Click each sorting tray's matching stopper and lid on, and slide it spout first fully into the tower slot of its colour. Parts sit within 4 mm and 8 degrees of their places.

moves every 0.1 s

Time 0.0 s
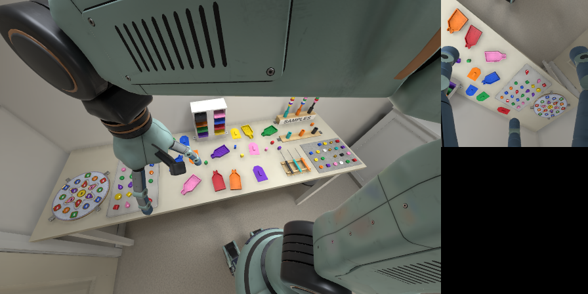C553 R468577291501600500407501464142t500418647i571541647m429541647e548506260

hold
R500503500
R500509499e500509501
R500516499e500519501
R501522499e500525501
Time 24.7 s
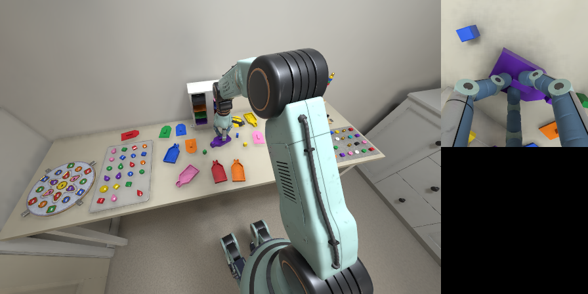C553 R505644379501600497419499442012t500487646i514507647m488506647e528535310

R501498500t500489500i508505499m490506499
R502494501499500501500i508506499m490507499
R505493503498500504500t500493501i505504500m493505500
R511496507496501508500
R513498509495501510500
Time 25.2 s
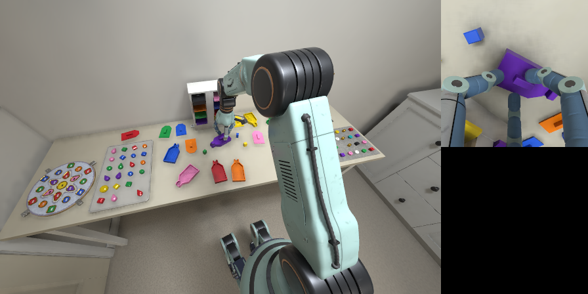C553 R507641380494600494419492442033t500476646i521512646m479512646e531536311

R510499507496500509500
R506500505498500506500
hold
hold
hold
Ri507504501m493504501
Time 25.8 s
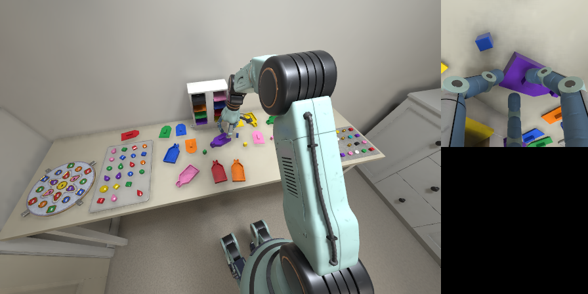C553 R510641382485598491420483443033t500476647i521512646m479512646e534537314

hold
Ri507504501m493504501
Ri507504500m493504500
Ri507504500m493504500
Ri507504500m493504500
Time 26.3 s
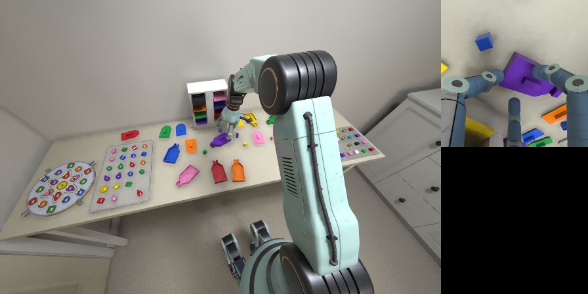C553 R510641382485598491420483443048t500476647i531518647m469517647e534537314

Ri507504500m493504500
Ri507504500m493504500
Ri507504499m493504499
Rm495504499
hold
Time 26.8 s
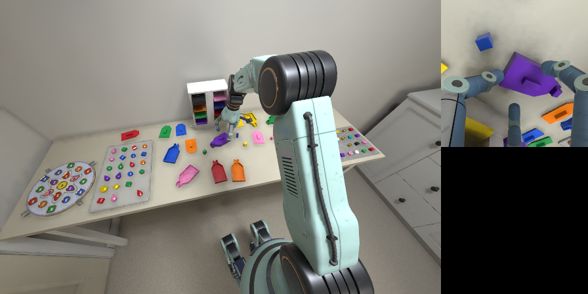C553 R510641382485598491420483443063t500476647i541523647m460523647e534537314

Rm498501500
R500501500
R501506500
R501512501499499500500
R501515501
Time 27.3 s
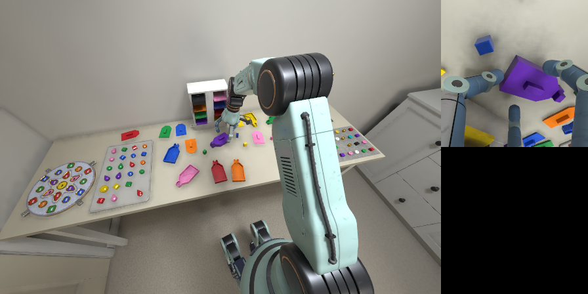C553 R510645382486598490420482442065t500476647i542524646m458524646e534539315

R500513500
R499508499
hold
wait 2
Rt500507501i494497501m507496501
Ri496498502m504498502
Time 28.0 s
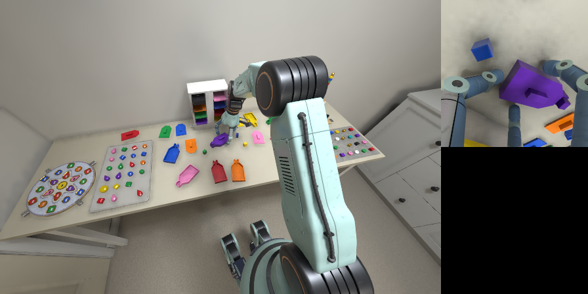C553 R510647382486598490420482442063t500477647i541524646m459524647e533540316

Rt500508500i496498502m504498502
Ri496498502m504498502
Ri496498502m504498502
Ri496498502m504498502
Ri495497501m506497501
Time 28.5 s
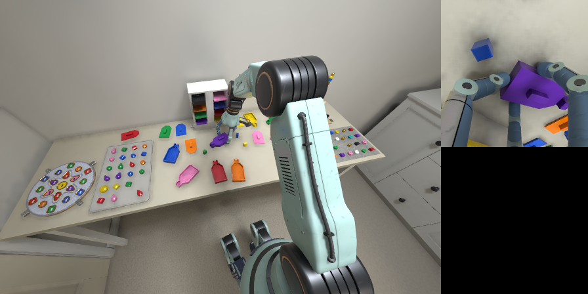C553 R510647382486598490420482442049t500484647i536521650m465520650e533540316

Ri494496500m507496500
Ri493496500m508495499
Ri493497500
Rt500501499m507497499
hold
R500499500t500502498
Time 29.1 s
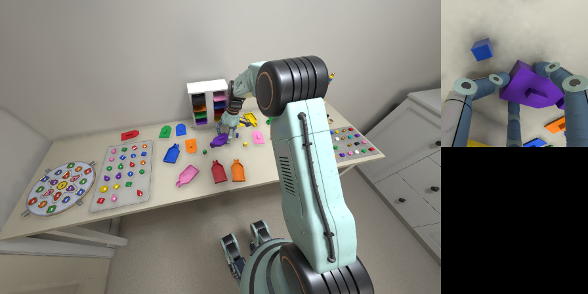C553 R510647382485598490420482442046t500484647i534519651m466518651e533540316

R501494500499500501500
R501487501499500502500
R501480501499500502500
R500476500499503501500
R496479496499511499500
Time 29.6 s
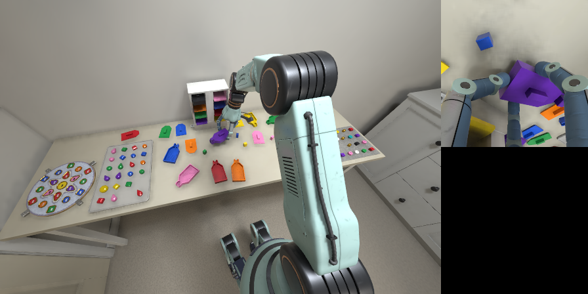C553 R510638382483598489418480446046t500484646i534519651m466518651e534538314

R492485492499521497500
R487491488499530496500
R483494486500536495500
R482496485501538496500
R482496484501539497500
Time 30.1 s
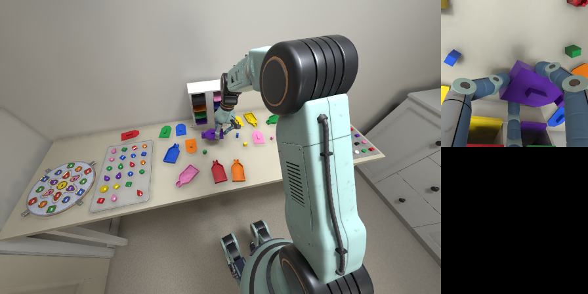C553 R502635376487599499401487503046t500484646i534519651m466518651e532530305

R483496484501539498500
R483496484501539499500
R482496484502539500500
R482497484502539501500
R482497484502540502500
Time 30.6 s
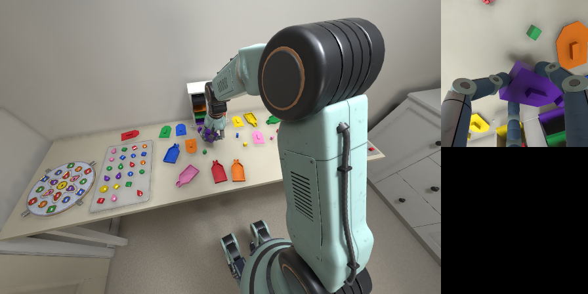C553 R493633367491599511429486569046t500484646i534519651m466518651e529523296

R483496485503538502500
R484496485503536503500
R485497487503533504500
R490498491502524503500
R494499494501515502500
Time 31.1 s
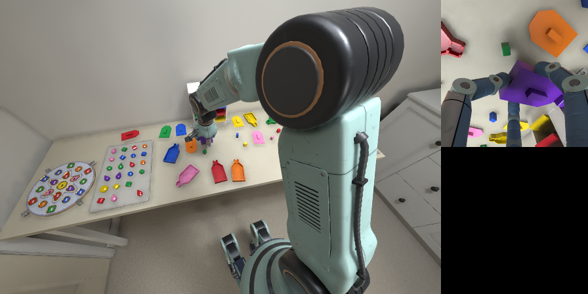C553 R485631361496598520476479595046t500484646i534519651m466518651e527520290

R497499497501507502500
hold
R500500500500500500500
hold
R500500501
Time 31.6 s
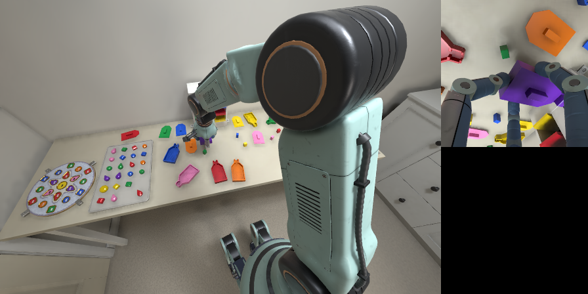C553 R485631361495598521480479596046t500484646i534519651m466518651e527519289

R499500507501500501500
R498501514502500502500
R497502522503499503500
R495503529505499503500
R494503532505500502500
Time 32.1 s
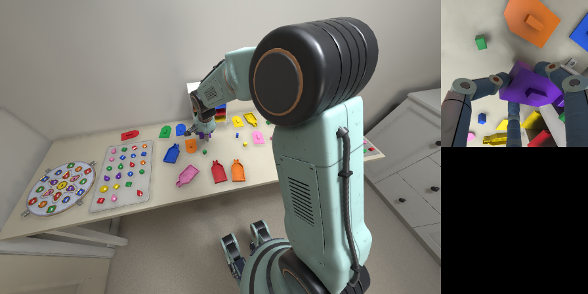C553 R483632372491596526480473594046t500484646i534519651m466518651e525522293

R493503532505500501500
R493502530
R494501526503500500500
R496500521
R497499516
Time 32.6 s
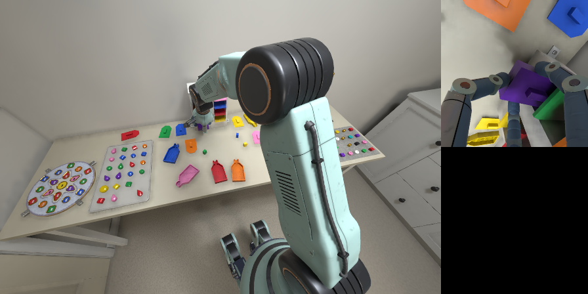C553 R480633386491595530480469593046t500484646i535518651m466518651e522529301

R498499509
hold
hold
hold
Rt500507500i506504500m494503500
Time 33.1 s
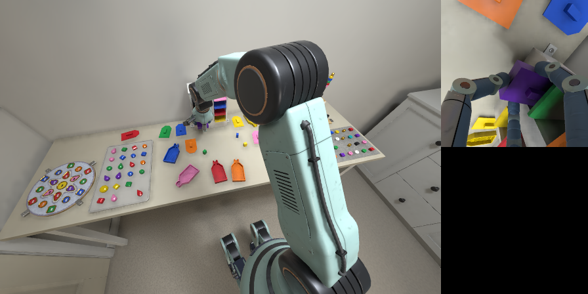C553 R480633388491595531480468593046t500484646i535518651m466518651e522530302

Ri508505500m492505500
Ri509505500m492505500
Ri503501500m497502500
Ri498499500m502499500
Ri496498500
Rm503498500
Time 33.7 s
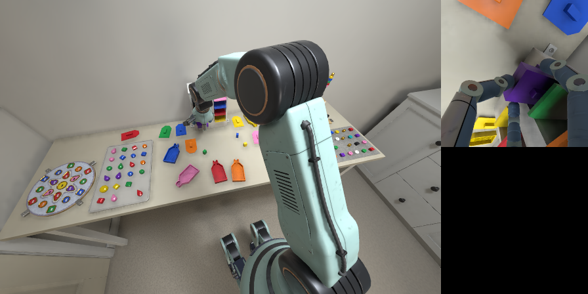C553 R480633387491595531480468593050t500491646i540522651m461521651e522530302

Ri498499500
Ri499499500
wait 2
Rt500507498i503504498m496503498
Rt500505499
Ri504503498
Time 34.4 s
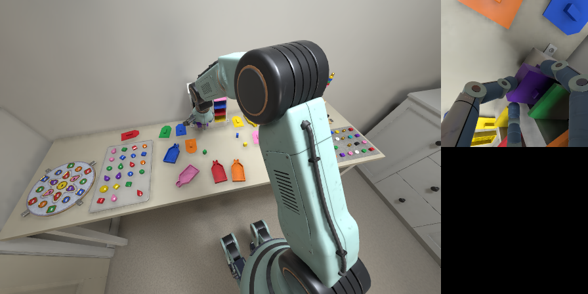C553 R480633387491595531480468593049t500496645i540524650m460523649e522530302

Ri502501498m499502498
Rm500501498
Ri499500499m501500499
Ri498499499m502499499
Ri498499498
Ri498499499
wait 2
R500500503504500501500
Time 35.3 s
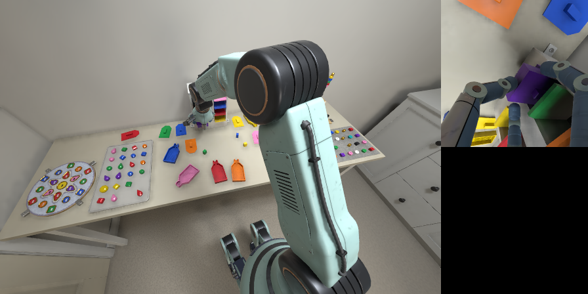C553 R480633388491595531480468593047t500496645i539523647m461523647e522530302

R499500505507500502500
R499500505509500502500
R499500505509500502500
R499500503
hold
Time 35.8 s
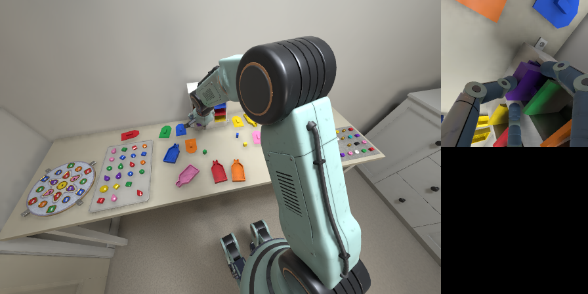C553 R479633390488590543481456588048t500495645i539523647m461523647e522529301

R501500497t500501499
R502500491
R503500483
R505500478
R504500481
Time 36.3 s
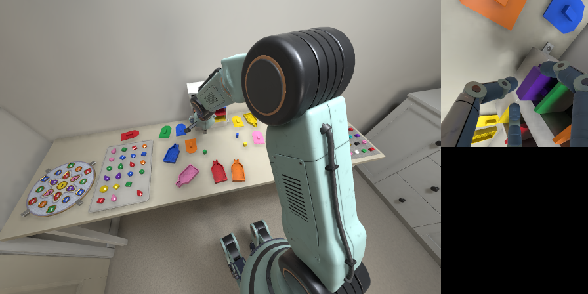C553 R481633383488590543481455588047t500496644i539523647m461523647e524525297

R502500488500500500500
R501501494
hold
hold
hold
R506500500499502501500t500474503i488493500m512493500
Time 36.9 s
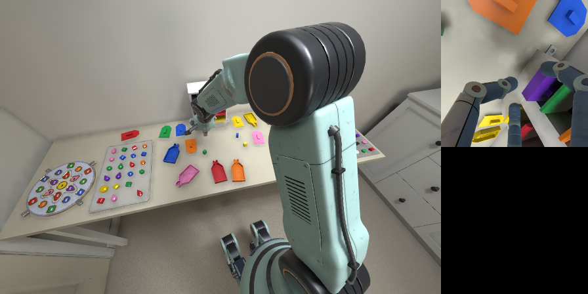C553 R481633380488589543481455588047t500496644i539523647m461523647e524524295

R513499500498505502500t500473502
R525499499496509503500
R536499498494513504500
R548500497492518505500
R558499497490522506500
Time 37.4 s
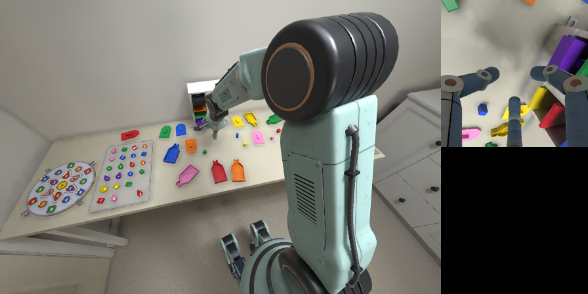C553 R497632379490592537503463593047t500469646i527516647m473516647e530521293

R562499498489524506500
R562499500490524506500
R563500502490524505500
R563500505490525503500
R563500509490526502500
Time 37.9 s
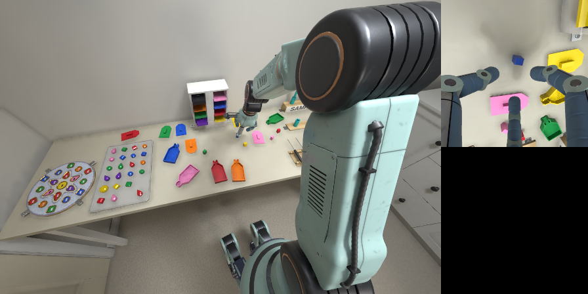C553 R531632379493597523548483586047t500469646i527516647m473516647e541520295

R561500511490525502500
R560500515491525501500
R561500518491526500500
R559500519491525500500
R556502519492524499500
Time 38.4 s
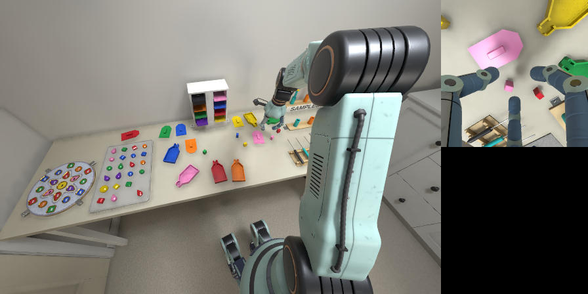C553 R564632386497600507583498556047t500469646i527516647m473516647e552528307

R547508517494520498500
R536513513495515498500
R521515507497509499500
R509514503
R502508501501501499500
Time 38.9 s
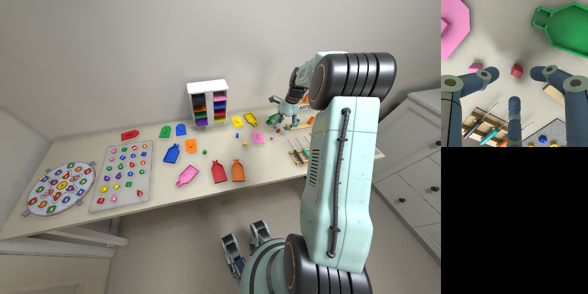C553 R581638391499600499594501534047t500469646i527516647m473516647e560539316

R500503500
hold
hold
R499504500t500511500i489494500m511494500
R499508500
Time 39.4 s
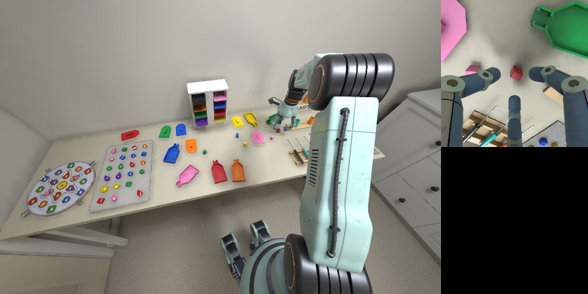C553 R581640392500600500594500534037t500474647i523514647m477513647e560539317

R500512500t500512500i489493499m511493499
R500514499t500501500i497498499m503498499
R500512499t500504498i493496497m506496497
R500509500t500505500i496498500m504498500
Rt500504501m503498501
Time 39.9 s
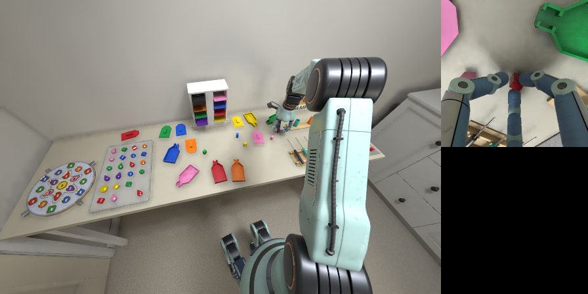C553 R581646391500600500594500534016t500484646i513508646m486508646e560541318

Rt500503501i502501501m499501501
Rt500500499i499499499m501499499
Rt500503498i494497497m506497497
Rt500508496i488493494m512494494
Rm511494495
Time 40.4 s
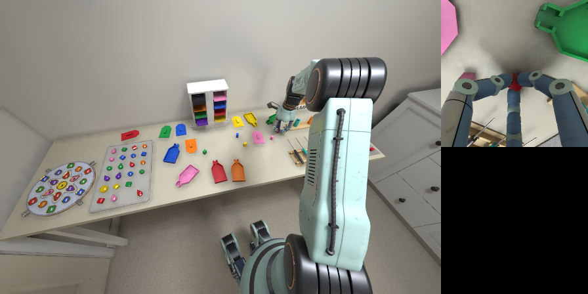C553 R581646391500600500594500534010t500488645i512506645m488506645e560541318

hold
hold
R500494500
R499486500i489496495
R496474498
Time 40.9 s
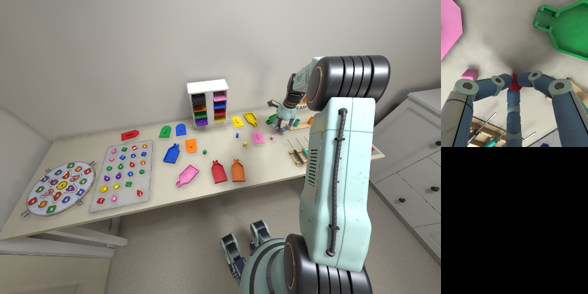C553 R580642391500600500594500534010t500488645i512506645m488505646e560540317

R491465495
R480466488
R469473482499501500500
R457484475m511496495
R451494471500501500500
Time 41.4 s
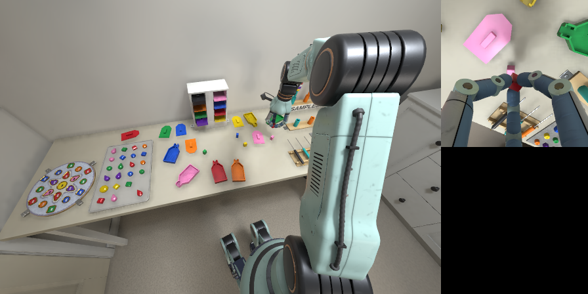C553 R565628382501600500594499533010t500488645i512506645m488505646e552528307

R447499469500502500500
R447500469
R446500469499502500500
R447499470
R447500469500502500500
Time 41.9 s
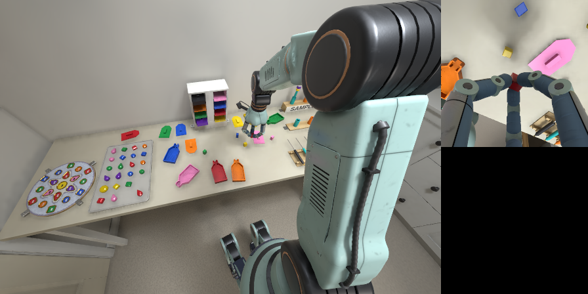C553 R535628366502600501595498530010t500488645i512506645m488505646e542519294

R447500469500502500500
R448500470
R448501470499502500500
R450505471
R453510473500501501500
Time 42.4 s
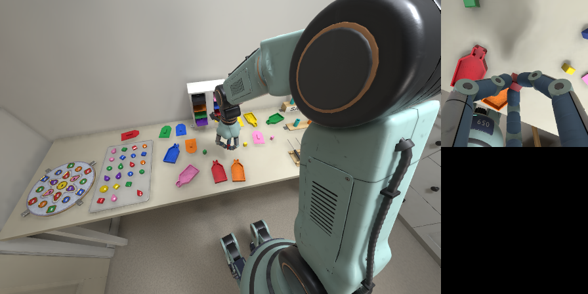C553 R508629350503600501596497527010t500488645i512506645m488505646e535516286

R460516477500501501500m512497494
R468520481
R479518487
R488512493
R495506498
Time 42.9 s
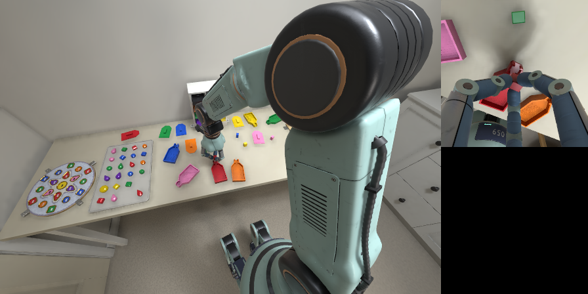C553 R495638342503600501597497526010t500488645i512506646m488506646e529518287

hold
hold
hold
R501504499
R502509499501501500500
R501511500
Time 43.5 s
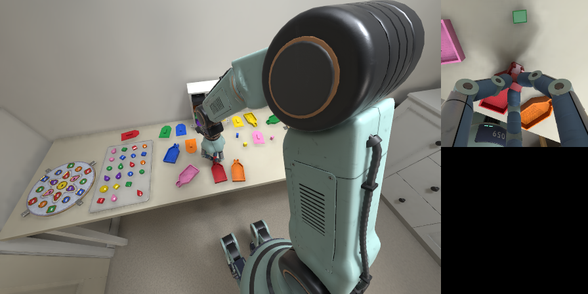C553 R495640342502600501597497525010t500488645i512506646m488506646e528519288

R501511500501500500500t500504498i488497494
R500510500
R500508500
R500505500
hold
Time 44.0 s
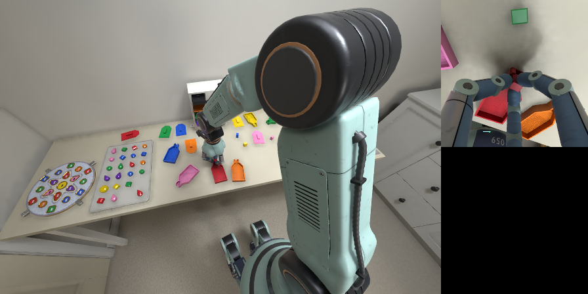C553 R495644342502600502597497525010t500488645i512506646m488506646e527520290

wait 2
Rt500502499i494498497m506498497
Rt500501500i499500500m501500500
Rt500498500i502501500m498501500
R500499500t500496500i503502500m497502500
R500495500t500496500i503502500m497502500
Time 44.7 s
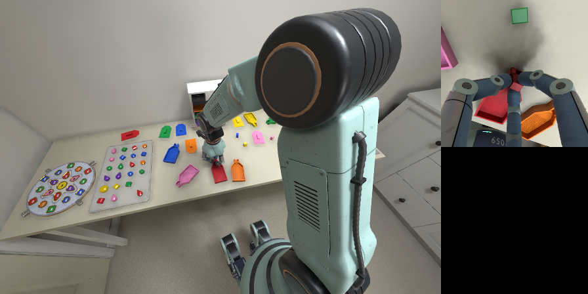C553 R495644342502600502597497525014t500486645i514507646m486507646e527520290

R500491500500500501500
R501491500499500502500t500497500i502502500m498502500
R502492501498500502500t500497501i502502500m498502500
R501495501498500501500t500497501
hold
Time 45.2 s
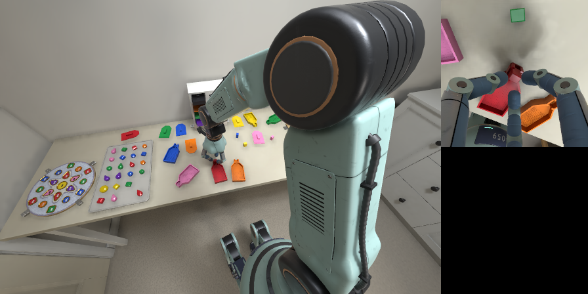C553 R495640342500600500597500525023t500481646i517510646m483510646e528519288

R500500500t500498501i501501501
hold
Rt500504500i497498500m504498500
R501500500t500505500i496497500
R502500500t500505500i495497500
Rt500505500i496498500m504498500
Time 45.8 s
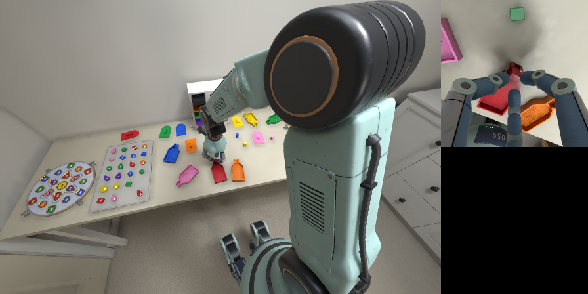C553 R496640342500600500597500525017t500484646i515508647m486508646e529518288

Rt500505500i495498500m504498500
Rt500505500i495498500
Rt500505500i495497500m504498500
Rt500505500i495497500m504498500
Rt500505500i495497500m504498500
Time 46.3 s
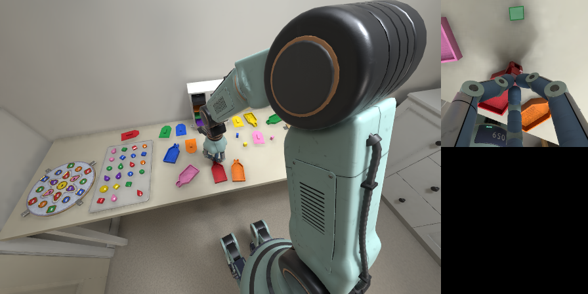C553 R496640342500600500597500525003t500492647i508505647m491506647e529518288

R500504500t500504500i495497500m504498500
R500507500m504497500
R500509501i496497498m502499499
R500512500t500508496i490493494m509494495
R501515499t500514492i484490489m516491489
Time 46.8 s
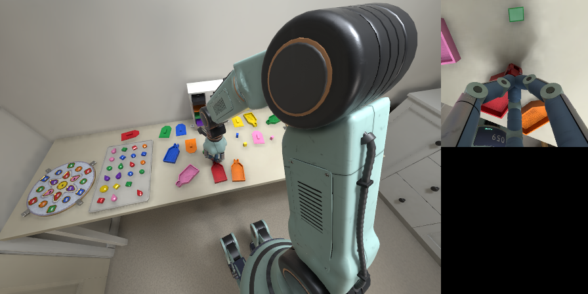C553 R496642343499600501597500525000t500494647i505504647m492505647e528519290

R501518499t500509496i489492494m511494494
R500519499t500507497i491494495m509495495
R500518500
R500513500
R501508500
